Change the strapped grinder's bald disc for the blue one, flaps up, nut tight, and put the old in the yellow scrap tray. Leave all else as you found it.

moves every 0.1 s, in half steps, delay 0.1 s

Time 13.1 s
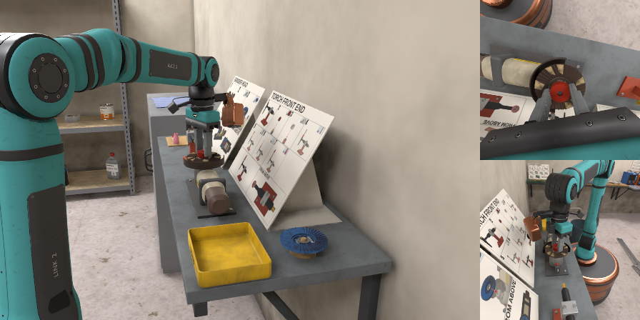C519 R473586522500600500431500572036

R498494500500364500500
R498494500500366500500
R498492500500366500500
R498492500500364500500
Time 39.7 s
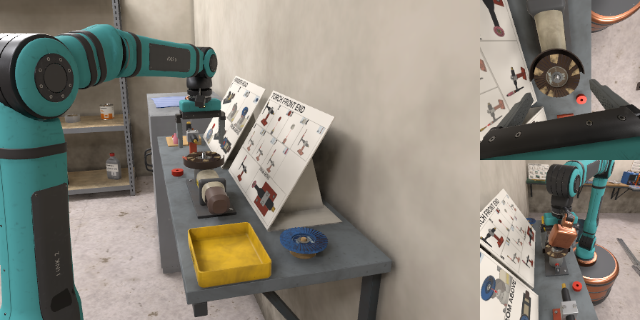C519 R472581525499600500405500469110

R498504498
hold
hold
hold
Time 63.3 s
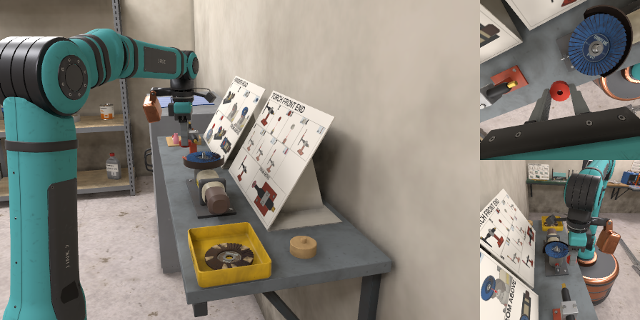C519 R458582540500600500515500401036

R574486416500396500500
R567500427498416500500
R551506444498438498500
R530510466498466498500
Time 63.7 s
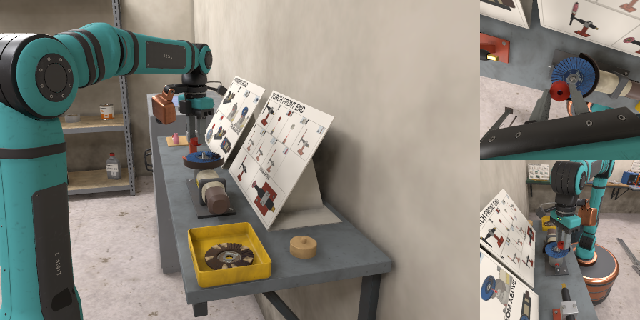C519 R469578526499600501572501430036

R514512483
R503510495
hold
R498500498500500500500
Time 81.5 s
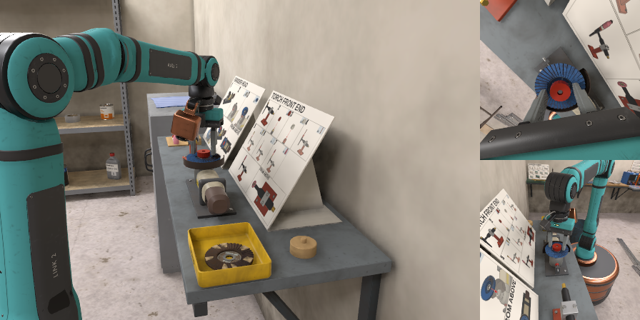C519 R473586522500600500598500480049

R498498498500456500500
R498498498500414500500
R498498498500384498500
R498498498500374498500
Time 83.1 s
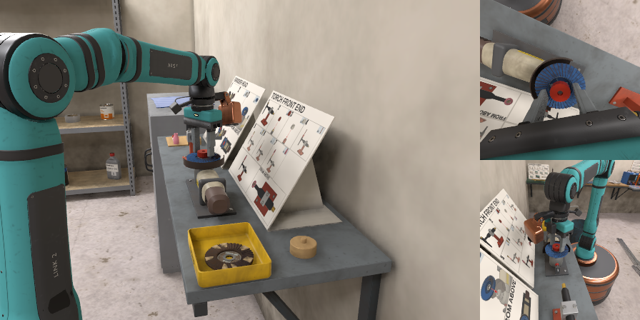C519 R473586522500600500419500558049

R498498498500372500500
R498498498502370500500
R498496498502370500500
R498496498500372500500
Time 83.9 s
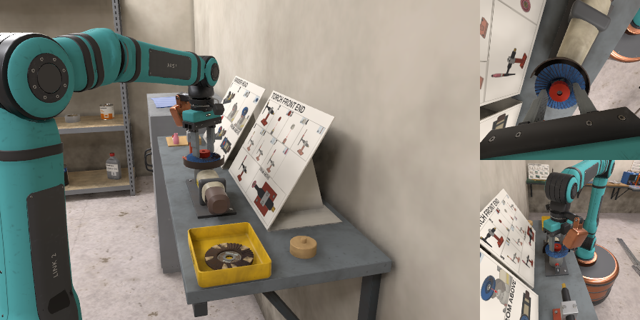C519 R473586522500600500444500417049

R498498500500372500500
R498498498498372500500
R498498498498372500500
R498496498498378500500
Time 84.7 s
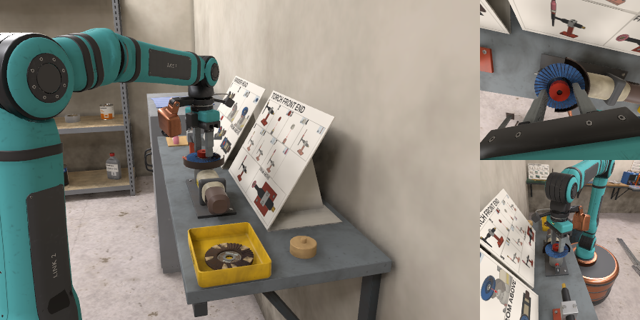C519 R473586522500600500563500422049

R498498500500500500460
R498498498500500500460
R498498498500500500490
R498498498500500500490
R498498498500500500490
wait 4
R498498498500546500500
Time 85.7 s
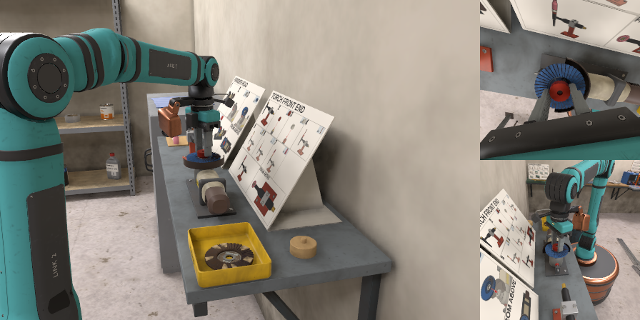C519 R473586522500600500563500422037

R498498498500590500500
R498498498500620500500
R498498498500626500500
R498498498500628500500
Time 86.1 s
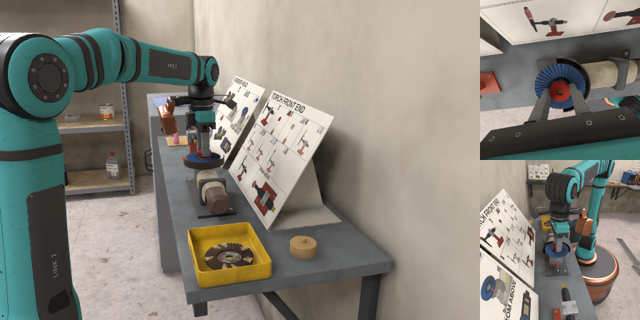C519 R473586522500600500525500403037

R498498498500628500500
R498498498500628500500
R499498496500628500500
R499498496500630500500
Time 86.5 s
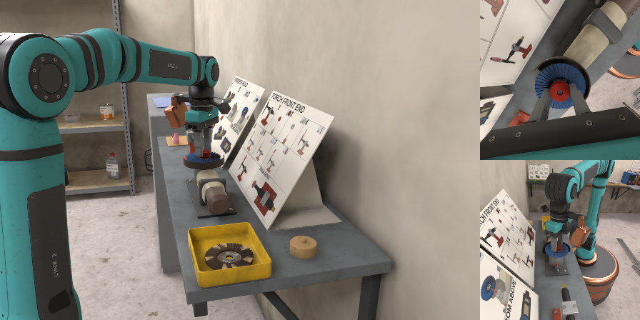C519 R473586522500600500448500414037

R499498496500630500500
R499498496500628500500
R497498495500628500500
R497498495500628500500
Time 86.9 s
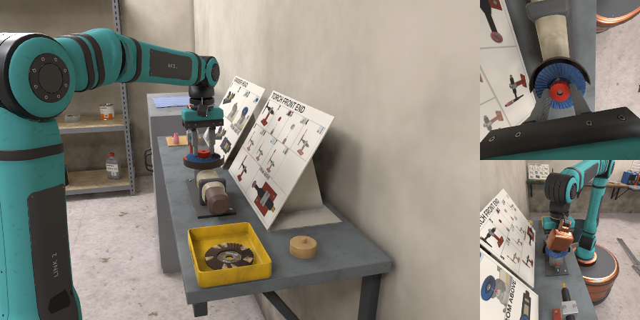C519 R473586522500600500403500477037

R497498495500630500500
R497498495500628500500
R497498495500628500500
R497498495500628500500
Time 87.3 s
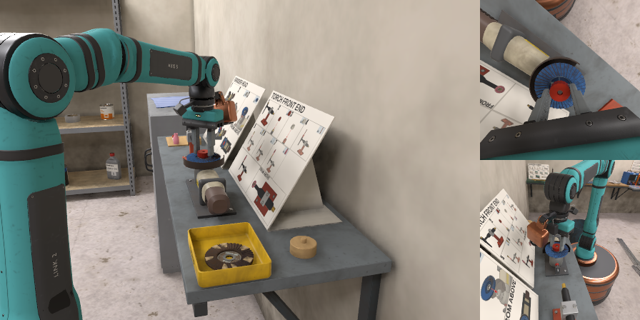C519 R473586522500600500416500554037

R497498495500630500500
R497498497500630500500
R497498497500628500500
R497498497500628500500
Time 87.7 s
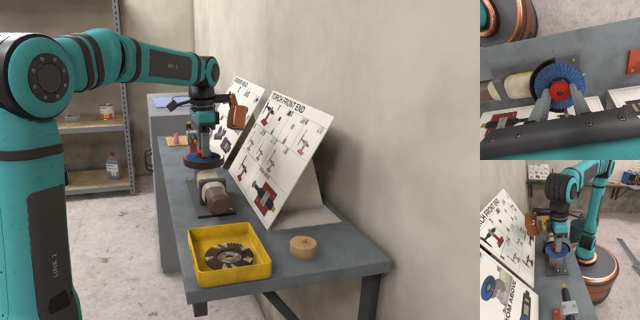C519 R473586522500600500480500598037

R497498497500628500500
R497498497500628500500
R497498497500628500500
R497498497500628500500
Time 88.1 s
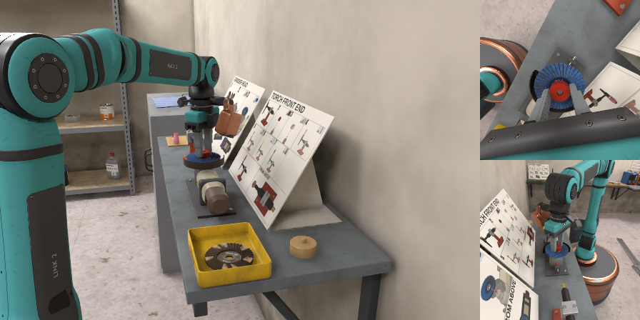C519 R473586522500600500556500583037

R497498497500630500500
R497498497500630500500
R497498497500622500500
R497498497500584500500
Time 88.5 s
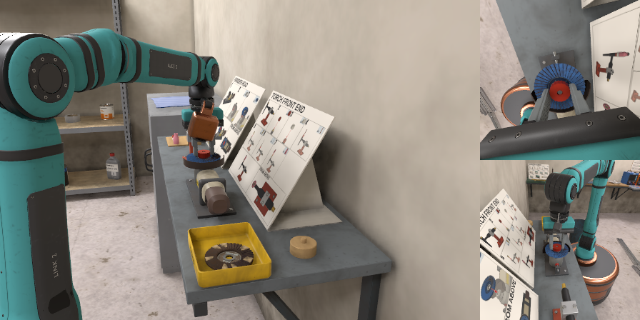C519 R473586522500600500598500517037

hold
R498498498500512500500
hold
hold
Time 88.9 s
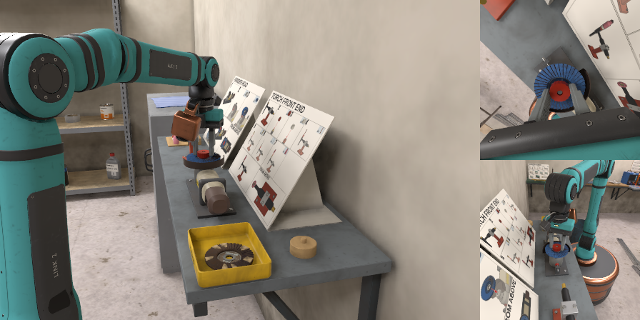C519 R473586522500600500598500480037

R498498498500500500514
R498498498500500500512
hold
hold
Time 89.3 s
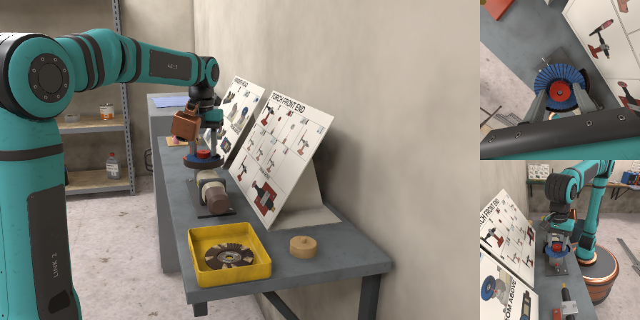C519 R473586522500600500598500480049

R498496498502492500500
R498496498502452500500
R498496498500408500500
R498498500500378500500
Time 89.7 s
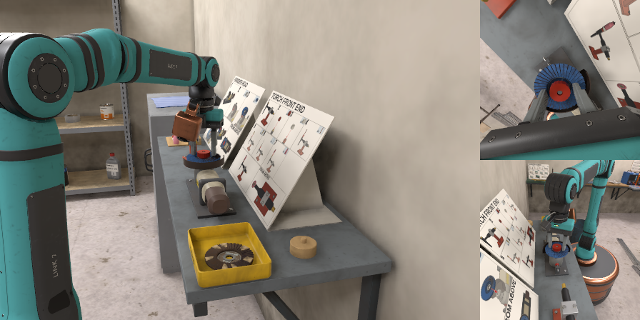C519 R473586522500600500599500489049

R498498500500368500500
R497498497500366500500
R497496497500364498500
R498496498500364498500
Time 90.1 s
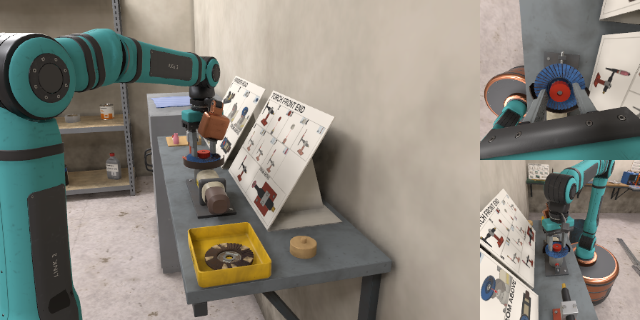C519 R473586522499600500579501562049

R498496498502366500500
R498498498500366500500
R498498498500366500500
R498498498500364500500
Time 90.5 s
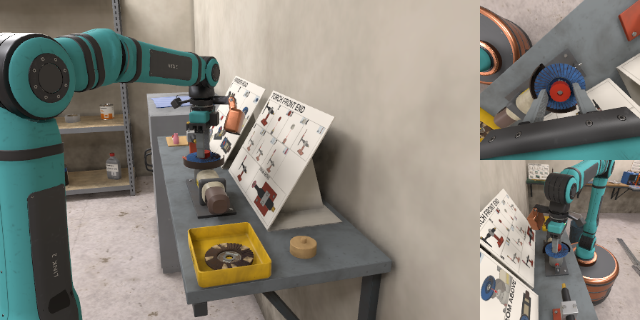C519 R473586522499600500507500600049

R498498498502364500500
R498496498502366500500
R498496498502366500500
R498496498500366500500
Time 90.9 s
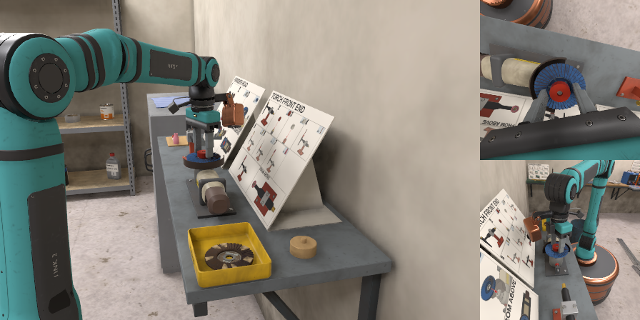C519 R473586522500600500430500572049

R498498498500364500500
R498498498500364500500
R498498498500366500500
R498498498500366500500
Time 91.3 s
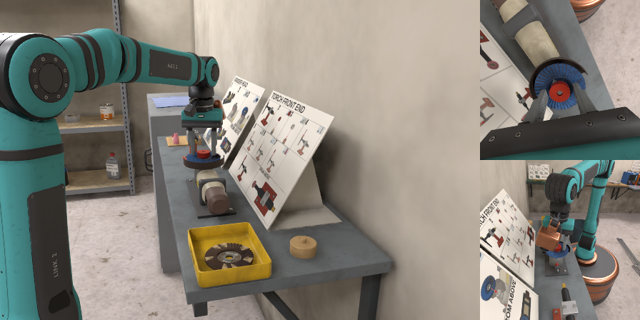C519 R473586522500600499400500496049

R498498498500366500500
R498496498500364502500
R498496498500364502500
R498496498500366502500
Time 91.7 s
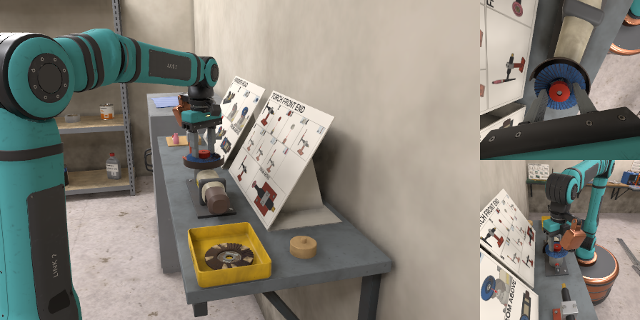C519 R473586522500600500436500423049

R498498498500366500500
R498498498500366500500
R498498498500364500500
R498498498500364500500
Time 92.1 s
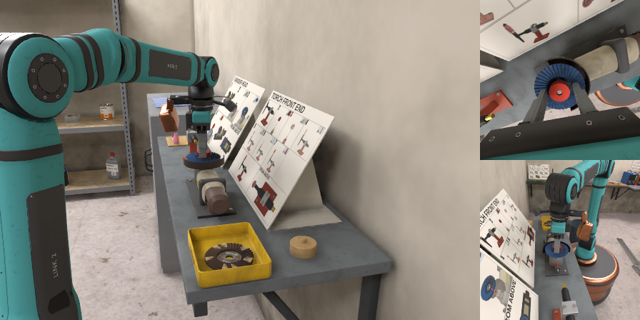C519 R473586522500600500514500401049

R498498498500372500500
R498496498500412500500
hold
hold
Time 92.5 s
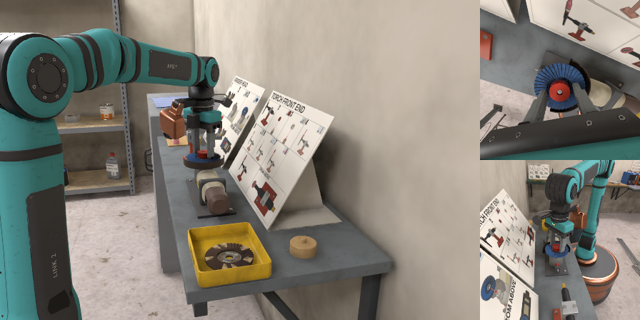C519 R473586522500600500579500438049

R498498500500498500460
R498498500500500500460
R498498498500500500460
R498498498500500500490
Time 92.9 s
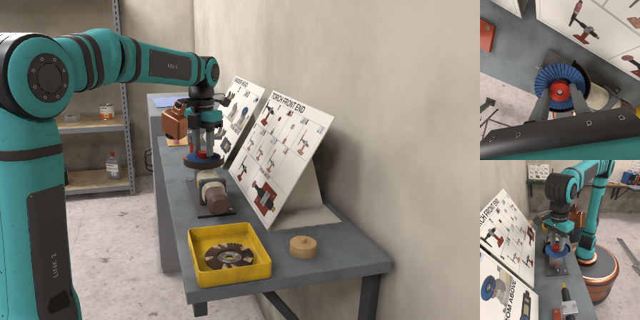C519 R473586522500600500582500442037

R498498498500500500490
R498498498500500500490
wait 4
R498498498500544498500
R498498498500588498500
R498498498500620500500
R498498498500626500500
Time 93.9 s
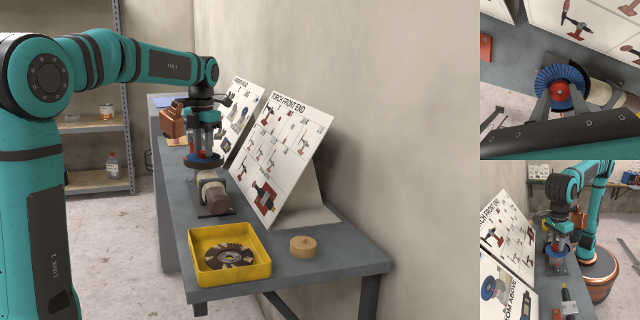C519 R473586522500600500567500425036

R498498498500626500500
R498498498500626500500
R498498498500626500500
R498498498500628500500
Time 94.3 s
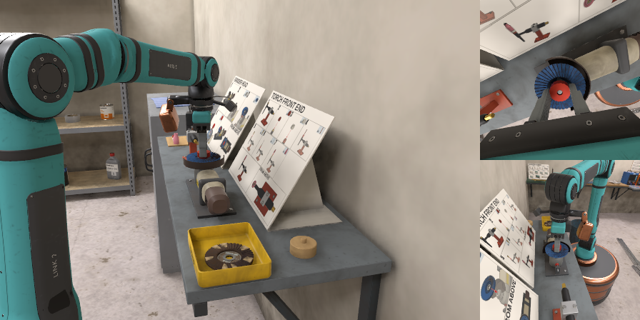C519 R473586522500600500495500400036

R499498496500628500500
R499498496500628500500
R499498496500626500500
R498498498500626500500
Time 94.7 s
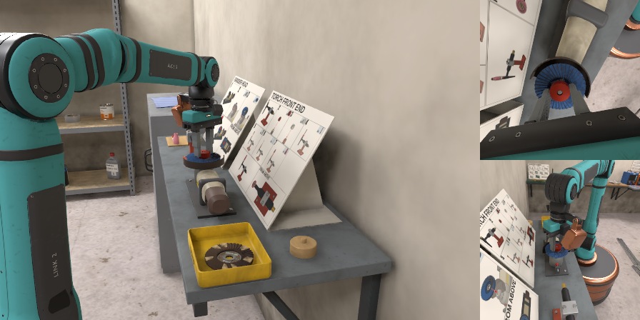C519 R473586522500600500425500434036

R497498497500626500500
R497498497500628500500
R497498497500628500500
R497498497500628500500
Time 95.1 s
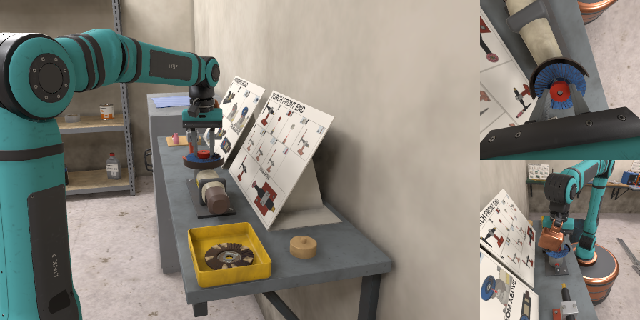C519 R473586522500600500400500506036

R498498498500626500500
R498498498500626500500
R497498497500626500500
R497498497500628500500
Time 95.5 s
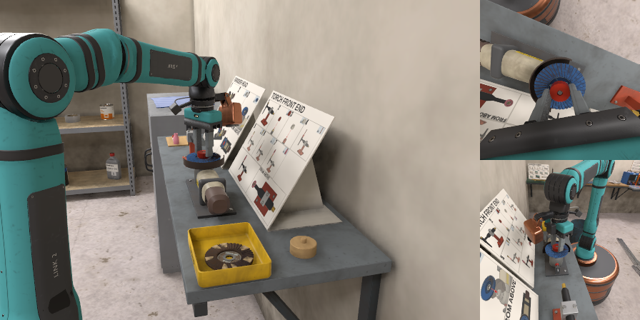C519 R473586522500600500434500575036

R497498497500628500500
R497498497500628500500
R497498497500626500500
R497498497500626500500
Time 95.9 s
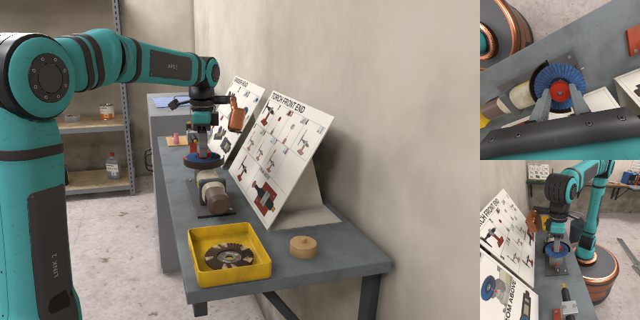C519 R473586522500600500507500600036

R497498497500626500500
R497498497500628500500
R497498497500630500500
R499498496500624500490
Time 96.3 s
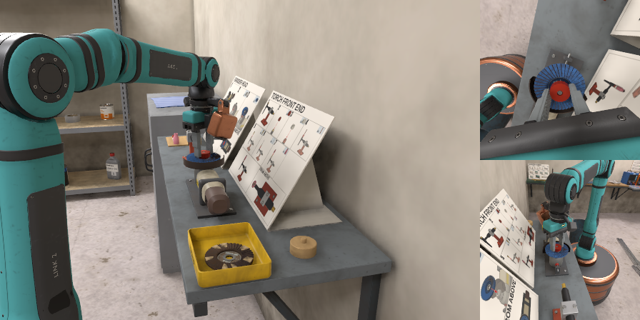C519 R473586522500600500574500567037

R499498496500588500490
R497498497500544500490
R496498499500514502490
hold
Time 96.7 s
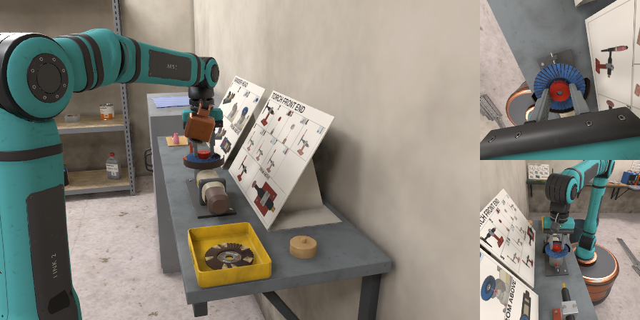C519 R473586522501600500599499517037

hold
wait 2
R498498498500504500525
hold
hold
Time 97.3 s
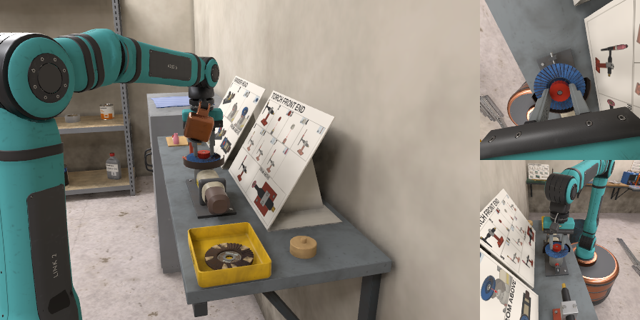C519 R473586522500600500599500516040

hold
R498488498
R498470498
R493446496500500500540
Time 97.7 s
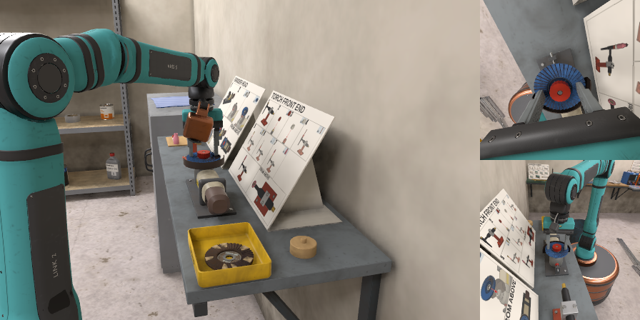C519 R473586522500600500599500515061

R483424494500500500540
R471408492500500500537
R465396490
R467400491
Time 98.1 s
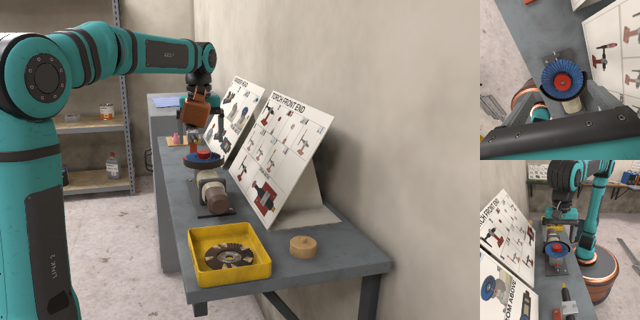C519 R471575521500600500599500515107

R473418492
R483446494
R491472496
hold
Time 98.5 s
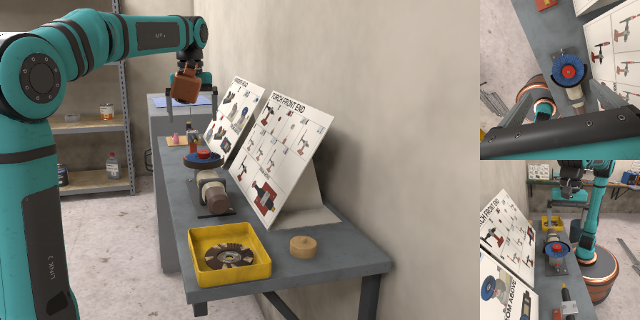C519 R466560520500600500599500515110

hold
hold
hold
hold
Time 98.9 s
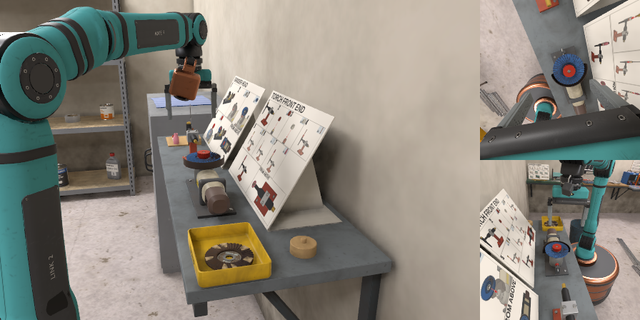C519 R466559520500600500599500515110

hold
hold
hold
hold
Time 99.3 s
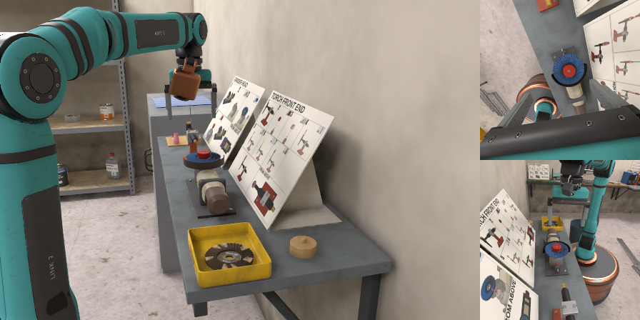C519 R466559520500600500599500515110

done
